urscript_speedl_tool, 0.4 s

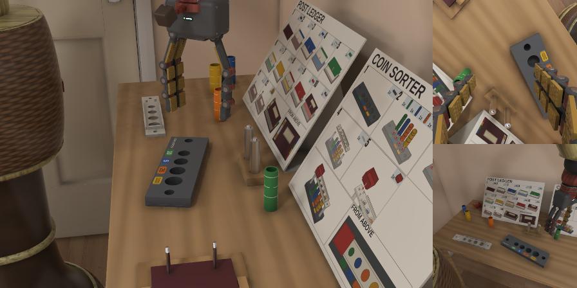R -37 344 886, -1 100 0, -86 -1 52, 85. Base. Camera 1302, -1 43 90, 100 3 0

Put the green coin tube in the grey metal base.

speedl(in_tool([-0.077, -0.182, 0.110, 0.01, 0.01, -0.69]), a=5)
rq_move(165)
set_base([0.000, 0.000, 0.000])
